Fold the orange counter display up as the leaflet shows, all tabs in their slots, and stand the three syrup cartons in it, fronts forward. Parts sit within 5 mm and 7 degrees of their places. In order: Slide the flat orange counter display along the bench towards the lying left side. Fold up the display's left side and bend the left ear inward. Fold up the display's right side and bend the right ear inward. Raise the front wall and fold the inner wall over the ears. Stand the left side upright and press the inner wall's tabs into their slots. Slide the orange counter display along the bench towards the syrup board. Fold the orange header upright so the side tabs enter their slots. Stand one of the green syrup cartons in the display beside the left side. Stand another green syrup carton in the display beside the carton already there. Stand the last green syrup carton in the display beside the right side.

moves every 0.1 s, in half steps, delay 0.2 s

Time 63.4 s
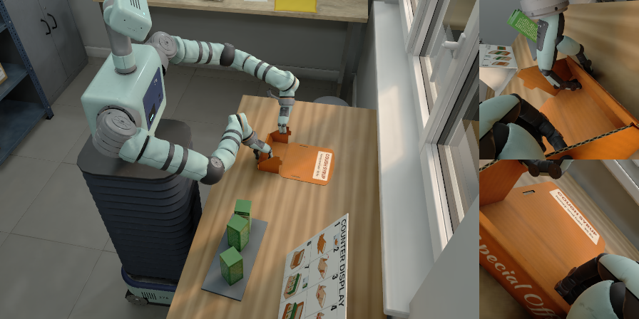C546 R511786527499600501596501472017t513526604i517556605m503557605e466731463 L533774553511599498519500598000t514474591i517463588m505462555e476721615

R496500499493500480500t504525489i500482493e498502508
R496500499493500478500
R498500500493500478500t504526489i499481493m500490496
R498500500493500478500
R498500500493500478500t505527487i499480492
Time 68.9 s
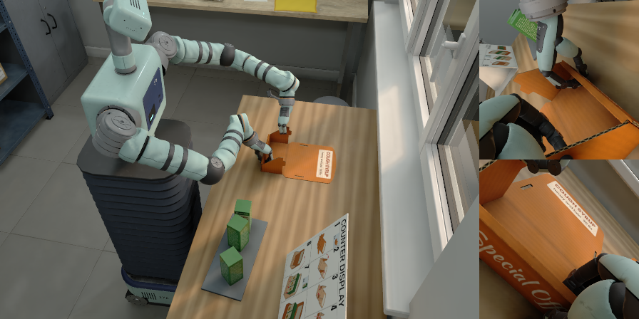C546 R511787526495600501596505471003t511536602i516551603m504553604e466730463 L533773552511599498519500598000t514474592i517463588m505462554e476720615

Rt506521490i501490497m500496499 L499488498t500503499i500498500
Rt505520491m500497499 L499470498t500503499i499497501
Rt505519491 L495456495498494500500t499507500i498487502m500501503
Ri500491497 L490448489496482501500t499511499i497481502
L484460481493468504500t499512501i498480502m500502504
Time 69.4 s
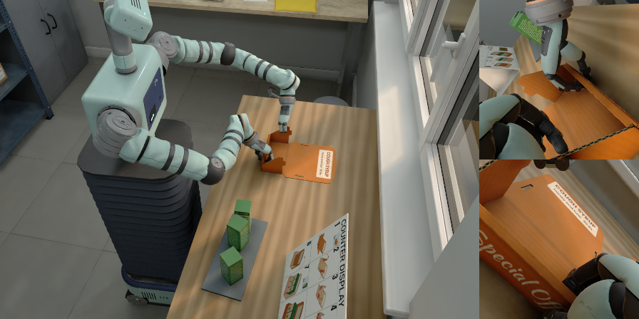C546 R511787527496600501596505471004t512535603i517551603m503553603e466730463 L533772552510599498519500598003t514478591i517461589m505462554e476719616

Rt504518492 L477486476491456504500t499513505i497480501m500500505
L474506473489450503500t499508504m500500505
L475510471486450505500t500503501i499492500
L475510469486450505500t500498498
L473510468487448503500t499496496m500500501
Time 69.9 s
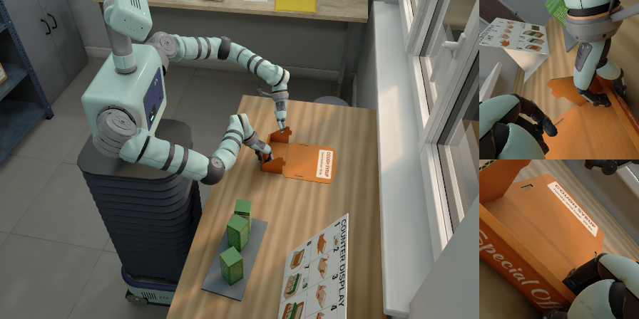C546 R511787527496600501596505471004t512535603i517551603m503553604e466730463 L529764547510599494487507599033t513494595i513433592m505463560e472717623

L475516471489452503500t499497497
L477528476489458503500t500498498
L484538483491470502500
L492540492496486501500
L499530498500496500500
